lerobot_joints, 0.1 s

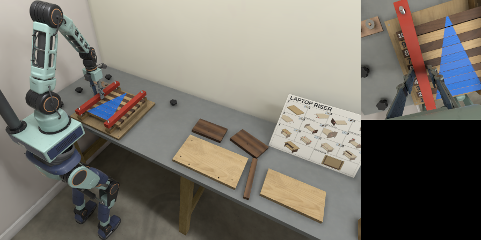R joints 2 21 17 127 -11 33 24, 393 85 93, 0 0 -100, 0 -100 0, 42. Torso joints 402. Base. Camera -403 -927 991, 64 34 -68, 48 -87 2
{"j1.pos": 2.3, "j2.pos": 21.4, "j3.pos": 17.3, "j4.pos": 127.4, "j5.pos": -11.5, "j6.pos": 32.8, "j7.pos": 23.7, "grip.pos": 31, "t1.pos": 401.7, "forward.pos": 0.0, "left.pos": 0.0, "turn_left.pos": 0.0}

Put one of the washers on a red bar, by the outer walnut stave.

{"j1.pos": 2.6, "j2.pos": 19.8, "j3.pos": 18.0, "j4.pos": 126.9, "j5.pos": -10.5, "j6.pos": 34.8, "j7.pos": 23.2, "grip.pos": 31, "t1.pos": 401.8, "forward.pos": 0.0, "left.pos": -0.1, "turn_left.pos": 0.0}
